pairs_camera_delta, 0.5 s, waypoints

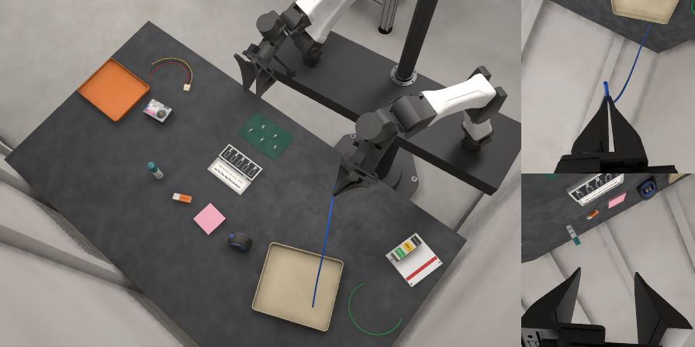R -24 -252 1453, -56 83 2, 52 37 -77, 75. L 180 43 1123, -51 83 20, 86 48 18, 3. Camera 2269, -10 -36 -93

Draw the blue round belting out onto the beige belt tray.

R: position x=+0 y=+0 z=+0 rotation rx=+0.0 ry=+0.0 rz=-0.1 | L: position x=-8 y=+8 z=+0 rotation rx=-0.8 ry=+0.5 rz=+0.3 grip=-3
